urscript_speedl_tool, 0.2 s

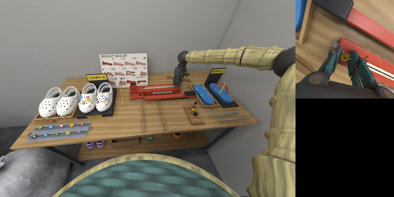R 259 523 707, 0 100 1, -96 0 -29, 30. Base. Camera 608, 0 71 70, 100 0 0

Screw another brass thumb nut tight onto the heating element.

speedl(in_tool([0.000, 0.000, 0.000, 0.00, 0.00, 0.44]), a=5)
rq_move(186)
set_base([0.000, 0.000, 0.00])
